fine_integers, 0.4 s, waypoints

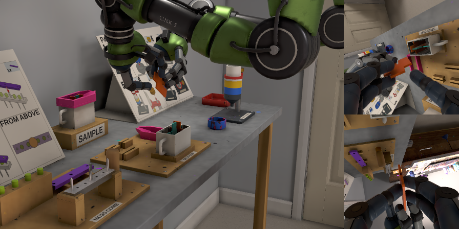R 461 58 208, -32 77 -55, -95 -26 19, 0, tips 0 -5 144, 12 8 146, -12 8 146. L 457 112 222, -6 -77 -63, 31 59 -75, 20, tips 0 20 145, 12 -19 147, -12 -15 146. Camera -154 1020 435, 50 -82 -26, -85 -53 1
46083,5765,20791,-18657,15788,11715,0,0,-516,14404,1151,806,14595,-1151,837,14643,45743,11190,22239,4708,27321,-13060,2000,0,2016,14542,1151,-1854,14669,-1152,-1534,14578

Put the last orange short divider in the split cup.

46111,5769,20754,-18644,15806,11716,0,0,2186,12588,1151,-1599,13270,-1152,-1696,13223,45536,12986,23580,4615,27325,-13048,2156,0,1963,14541,1152,-1858,14668,-1151,-2053,14763
